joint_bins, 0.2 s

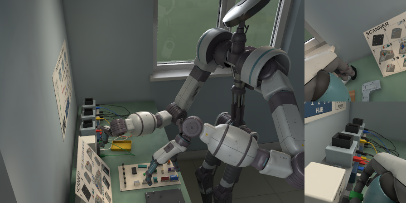R joints 28 7 -13 85 -34 -104 120, 696 -329 834, 38 -16 -91, -36 -93 1, 3, tips 26 41 133, 28 72 135, 9 56 78. L joints 42 57 -38 123 41 -81 48, 604 273 1053, 0 0 -100, -100 0 0, 119, tips 21 14 152, 30 -130 154, 6 -130 154. Torso joints 569. Base. Camera 1069 1058 1911, -40 -78 -49, -89 46 1

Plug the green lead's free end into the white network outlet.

126 131 125 128 127 135 127 0 128 128 128 128 128 128 128 128 128 128 128 128 128 128 128 128 255 128 128 128 128 128 128 128 128 128 128 128 128 128
